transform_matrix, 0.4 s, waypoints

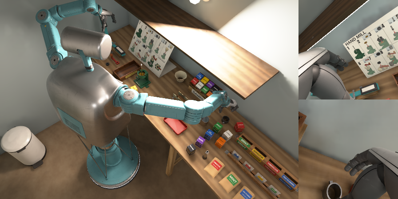R 512 -644 909, -1 0 -100, 72 -70 -1, 64, tips 15 7 125, 24 86 126, 6 86 125. L 494 263 1201, 0 0 -100, -100 0 0, 96, tips 15 12 123, 21 -106 124, 4 -106 125. Base. Camera -390 -663 2069, 49 33 -81, 56 -83 -1
right matrix: 0.697 0.717 -0.006 0.512 0.717 -0.697 0.005 -0.644 -0.001 -0.007 -1.000 0.909; gripper: 0.064; thumb: 0.015 0.007 0.125; index: 0.024 0.086 0.126; middle: 0.006 0.086 0.125
left matrix: 0.000 -1.000 0.000 0.494 -1.000 0.000 0.000 0.263 0.000 0.000 -1.000 1.201; gripper: 0.096; thumb: 0.015 0.012 0.123; index: 0.021 -0.106 0.124; middle: 0.004 -0.106 0.125
base: 0.000 0.000 0.000

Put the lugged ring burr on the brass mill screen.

right matrix: 0.697 0.717 -0.003 0.509 0.717 -0.697 0.000 -0.668 -0.002 -0.001 -1.000 0.876; index: 0.024 0.087 0.126; middle: 0.007 0.087 0.125
